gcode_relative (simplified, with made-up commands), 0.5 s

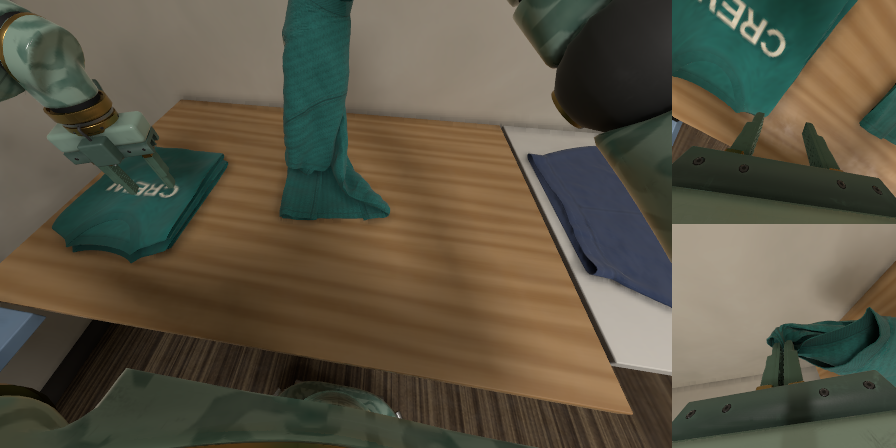R 745 126 445, 81 50 -31, -9 -42 -90, 3. L 444 401 146, 0 0 -100, 39 -92 0, 54. Base. Head 9 54. Camera 188 11 450, 58 9 -81, 15 -99 0

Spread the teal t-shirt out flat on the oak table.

T1 G91 G1 X0.0 Y0.0 Z0.0 A0.0 B0.0 C0.0 S2.7
T2 G91 G1 X1.7 Y-26.8 Z-0.5 A0.1 B-0.4 C-0.9 S54.4
